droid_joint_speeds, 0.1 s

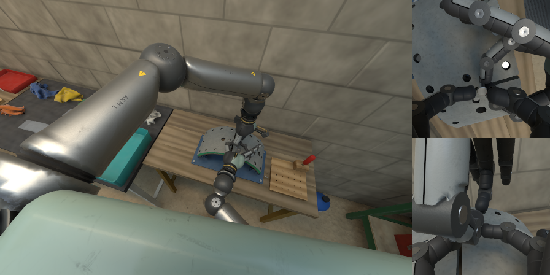R joints -6 2 -53 96 68 -5 87, 526 -84 1038, 96 -26 -13, -26 -97 2, 0, tips 0 -11 129, 23 86 142, 0 6 131, -23 78 145. L joints 93 -8 -113 69 -69 14 138, 527 -83 1052, -4 -1 -100, -87 50 3, 11, tips 0 16 129, 23 -103 129, 0 -13 131, -23 -100 131. Torso joints 933. Base. Head 10 56. Camera 125 11 1647, 55 10 -83, 17 -98 0

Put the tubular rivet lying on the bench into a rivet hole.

[0.00, 0.00, 0.00, 0.00, 0.00, 0.00, 0.00, 1.00, 0.000, 0.000, 0.000, 0.000, 0.000, 0.000, 0.000, 0.000, 0.000, 0.000, 0.000, 0.000, 0.00, 0.00, 0.00, 0.00, 0.00, 0.00, 0.00, 0.97, 0.000, 0.000, 0.000, 0.000, 0.000, 0.000, 0.000, 0.012, 0.000, 0.000, 0.000, 0.000, 0.000, 0.000, 0.000, 0.00, 0.00, 0.00]
